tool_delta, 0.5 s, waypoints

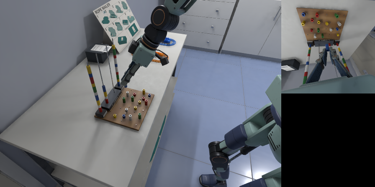R -68 431 524, -50 87 2, -6 -1 -100, 12. Camera 1379, -1 70 72, 100 1 0

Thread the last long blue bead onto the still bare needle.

R425476410512500520498
